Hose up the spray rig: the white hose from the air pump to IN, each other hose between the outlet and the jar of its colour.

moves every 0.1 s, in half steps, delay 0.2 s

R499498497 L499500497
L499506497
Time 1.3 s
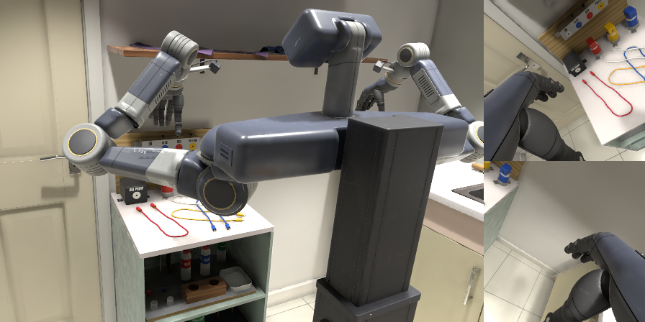C518 R611555567500600500455500589096t515488623i521606624m504606625r487607622l472604602e662557503 L457559510500600500544500410096t515512623i521394624m504394625r487393622l472396602e426559446

L497516498e497506489
L493534500e493504465
L490552501e490506450
L486570501e490512438
L483584501e492522439
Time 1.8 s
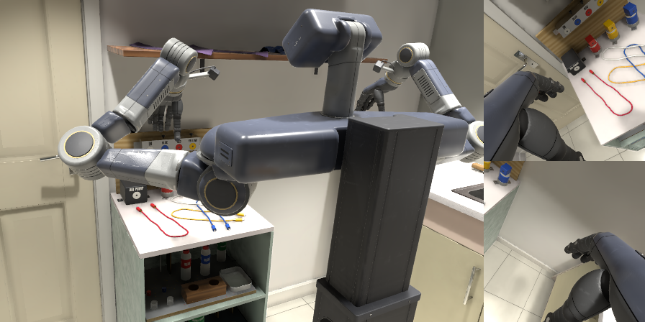C518 R611555567500600500455500589096t515488623i521606624m504606625r487607622l472604602e662557503 L456566511500600499545500410096t515512623i521394624m504394625r487393622l472396602e425560440

L485584502e494540459
Re500500500 L487574502e498548476
L490556501
L493536500
L497518501
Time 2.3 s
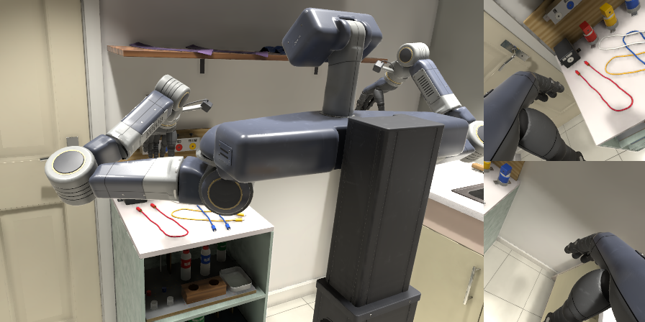C518 R611555567500600500455500589096t515488623i521606624m504606625r487607622l472604602e662557503 L452587512500600499544499410096t515512623i521394624m504394625r487393622l472396602e423570430

hold
hold
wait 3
L499498495
hold
hold
